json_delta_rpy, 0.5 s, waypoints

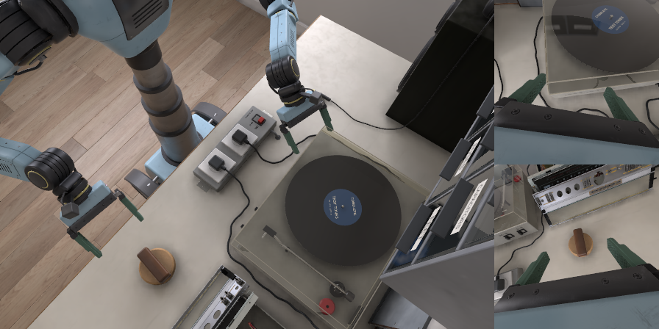R 319 -408 184, 71 -8 -70, -13 -99 -1, 110. L 525 119 116, 68 -16 -72, -31 -95 -8, 110. Camera 678 -345 974, -27 30 -91, 79 62 -2

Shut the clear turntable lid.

{"right": {"position": {"x": 1.2, "y": -0.7, "z": -0.7}, "rotation": {"roll": 0.1, "pitch": 0.1, "yaw": 0.0}}, "left": {"position": {"x": -15.8, "y": 14.5, "z": 15.7}, "rotation": {"roll": -0.7, "pitch": 1.1, "yaw": -1.5}}}
